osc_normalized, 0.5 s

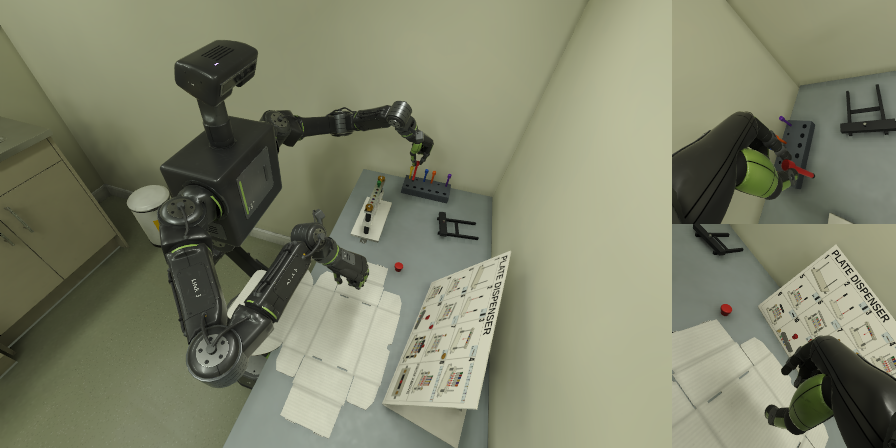R 414 -104 172, 0 0 -100, 94 33 0, 28, tips 15 17 124, 15 76 125, 6 43 74, -10 40 66, -21 39 59. L 507 423 237, 0 1 -100, -76 -65 -1, 3, tips 15 -33 125, 16 -58 126, 7 -45 63, -10 -42 56, -22 -42 51. Base. Camera 524 -580 897, -22 66 -72, 95 32 1

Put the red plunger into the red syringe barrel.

[0.000, 0.000, 0.000, 0.000, 0.000, 0.000, 0.43, 0.000, 0.000, 0.000, 0.000, 0.000, 0.000, 0.000, 0.000, 0.000, 0.000, 0.000, 0.000, 0.000, 0.000, 0.000, -0.570, -0.399, -0.041, 0.006, -0.006, -0.455, 1.00, 0.000, 0.000, 0.000, 0.000, 0.000, 0.000, 0.000, 0.000, 0.000, 0.000, 0.000, 0.000, 0.000, 0.000, 0.000, 0.000, 0.000, 0.000]
